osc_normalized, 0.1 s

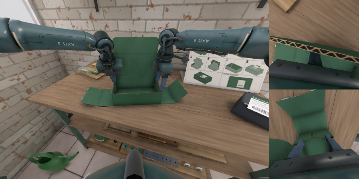R 505 -132 87, -1 0 -100, -100 -5 1, 76. L 543 115 89, 34 2 -94, 3 -100 -1, 0. Base. Head 0 38. Camera 115 0 351, 79 0 -62, 0 -100 0

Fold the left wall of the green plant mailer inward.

[-0.001, 0.005, -0.001, 0.005, 0.004, 0.000, -0.37, -0.078, 0.027, -0.006, 0.004, 0.100, 0.008, 1.00, 0.000, 0.000, 0.000, 0.000, 0.000]
